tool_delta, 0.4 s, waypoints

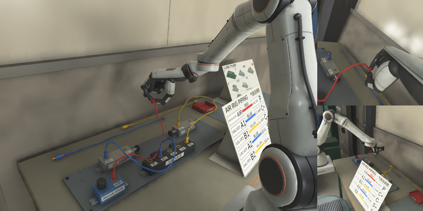R -7 395 904, -32 94 8, -89 -33 32, 0, tips 24 51 155, 26 81 156, 7 57 91, -14 58 82, -31 59 73. Base. Camera 627, 2 42 91, 100 -5 0

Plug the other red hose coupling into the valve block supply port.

R571455517520547505501t504522487i505479488m500500500r500500500l501500501 B500500500
